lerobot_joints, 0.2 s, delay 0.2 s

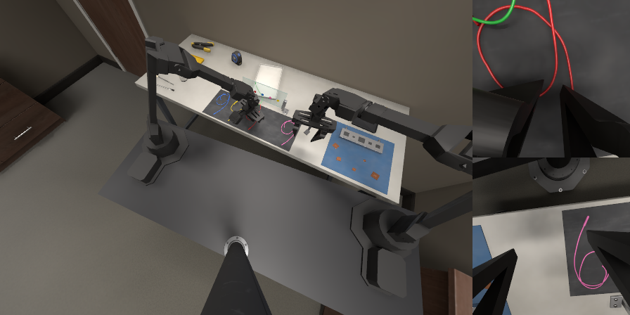R joints 57 19 89 2 74 56, 286 -101 124, -5 -1 -100, -2 100 -1, 66. L joints 48 24 106 -9 38 -156, 376 148 16, 21 -10 -97, -49 -87 -2, 17. Camera -151 23 682, 39 16 -91, 38 -92 0
{"right_j1.pos": 57.5, "right_j2.pos": 19.2, "right_j3.pos": 89.0, "right_j4.pos": 2.2, "right_j5.pos": 73.9, "right_j6.pos": 55.9, "right_grip.pos": 100, "left_j1.pos": 47.9, "left_j2.pos": 24.3, "left_j3.pos": 105.7, "left_j4.pos": -8.5, "left_j5.pos": 38.0, "left_j6.pos": -155.7, "left_grip.pos": 26}

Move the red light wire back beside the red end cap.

{"right_j1.pos": 57.5, "right_j2.pos": 19.2, "right_j3.pos": 89.0, "right_j4.pos": 2.2, "right_j5.pos": 73.9, "right_j6.pos": 55.9, "right_grip.pos": 100, "left_j1.pos": 47.9, "left_j2.pos": 22.6, "left_j3.pos": 105.3, "left_j4.pos": -8.4, "left_j5.pos": 40.4, "left_j6.pos": -155.9, "left_grip.pos": 37}
